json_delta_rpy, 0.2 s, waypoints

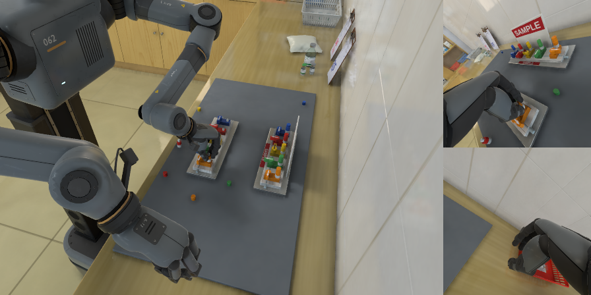R 612 -352 250, 1 1 -100, 100 3 1, 28, tips 17 24 123, 25 68 125, 6 69 124, -13 40 67. L 478 57 79, 2 1 -100, -40 -92 -2, 5, tips 17 -35 124, 24 -57 125, 6 -57 124, -13 -42 57. Base. Camera 786 -545 755, -29 66 -69, 92 40 0

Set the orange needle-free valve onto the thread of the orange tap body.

{"right": {"position": {"x": -0.6, "y": 0.4, "z": 0.5}, "thumb": {"thumb_x": -0.1, "thumb_y": 0.0, "thumb_z": 0.0}, "index": {"index_x": -0.1, "index_y": 0.1, "index_z": 0.0}, "middle": {"middle_x": 0.0, "middle_y": 0.1, "middle_z": 0.0}, "ring": {"ring_x": -0.2, "ring_y": -0.4, "ring_z": -0.2}}, "left": {"position": {"x": -1.5, "y": 1.2, "z": 0.9}, "rotation": {"roll": 0.0, "pitch": 0.0, "yaw": -23.0}, "grip": 0.00, "thumb": {"thumb_x": 2.9, "thumb_y": -27.3, "thumb_z": -11.7}, "index": {"index_x": -1.0, "index_y": 13.8, "index_z": -5.6}, "middle": {"middle_x": 0.0, "middle_y": 13.8, "middle_z": -6.7}, "ring": {"ring_x": -0.1, "ring_y": 0.2, "ring_z": 0.3}}}
